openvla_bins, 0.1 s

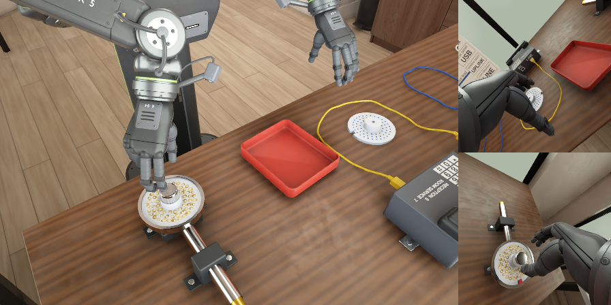R -100 28 540, 4 69 72, -22 71 -67, 48, tips 13 10 105, 20 71 106, 5 71 105, -8 34 55, -17 33 50. L 208 -179 731, 4 69 72, -46 -63 63, 81, tips 13 10 103, 18 -89 104, 3 -90 105, -11 -90 102, -24 -88 86. Camera 538, -4 -69 -72

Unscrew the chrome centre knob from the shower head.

128 128 128 128 128 128 164 128 128 128 128 128 128 128 128 128 128 128 128 128 128 129 128 128 128 128 128 128 255 128 128 128 128 128 128 128 128 128 128 128 128 128 128 128
